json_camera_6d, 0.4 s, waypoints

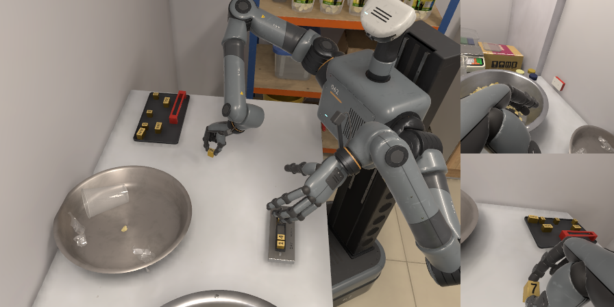R -63 -15 1397, -22 80 55, -70 -53 48, 6, tips 15 30 123, 25 61 125, 6 45 64, -14 43 56. L 116 76 876, -73 20 66, 35 -72 60, 96, tips 17 13 122, 29 -106 123, 6 -107 125, -18 -107 121. Base. Camera 1109, 1 -68 -73
{"right": {"position": [-0.063, -0.015, 1.397], "rotation": [-0.680, 0.278, -0.679, -0.698, -0.528, 0.483], "gripper": 0.006, "thumb": [0.015, 0.030, 0.123], "index": [0.025, 0.061, 0.125], "middle": [0.006, 0.045, 0.064], "ring": [-0.014, 0.043, 0.056]}, "left": {"position": [0.116, 0.076, 0.876], "rotation": [-0.592, -0.664, -0.457, 0.346, -0.722, 0.600], "gripper": 0.096, "thumb": [0.017, 0.013, 0.122], "index": [0.029, -0.106, 0.123], "middle": [0.006, -0.107, 0.125], "ring": [-0.018, -0.107, 0.121]}, "base": [0.000, 0.000, 0.000]}

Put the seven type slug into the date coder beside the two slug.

{"right": {"position": [0.007, 0.034, 1.350], "rotation": [-0.584, 0.318, -0.747, -0.782, -0.468, 0.412], "gripper": 0.000, "thumb": [0.021, 0.050, 0.116], "index": [0.023, 0.042, 0.117], "middle": [0.006, 0.044, 0.064], "ring": [-0.013, 0.043, 0.056]}, "left": {"position": [0.116, 0.077, 0.875], "rotation": [-0.592, -0.664, -0.457, 0.346, -0.722, 0.599], "gripper": 0.096, "thumb": [0.017, 0.013, 0.122], "index": [0.029, -0.106, 0.124], "middle": [0.006, -0.107, 0.125], "ring": [-0.018, -0.107, 0.121]}, "base": [0.000, 0.000, 0.000]}
